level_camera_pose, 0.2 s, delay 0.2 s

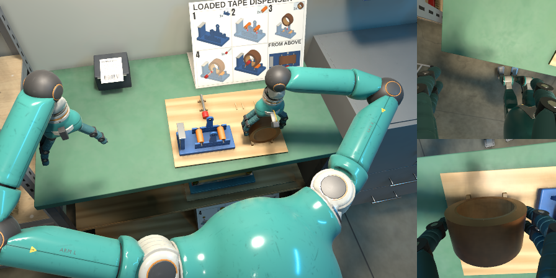R 223 972 682, 0 100 0, -98 0 -18, 103, tips 0 -61 146, 12 59 147, -12 58 147. L -307 809 488, 0 100 0, 92 0 38, 126, tips 0 75 145, 12 -74 147, -12 -74 147. Base. Camera 1038, 4 84 54, 100 -4 0
R556743421500600500402500482103t500500500i500500500m500500500 L423702372500600500592500538126t500500500i500500500m500500500 B500500500

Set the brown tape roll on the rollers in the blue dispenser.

R556742421500600500402500482083t500518501i500485501m500485501
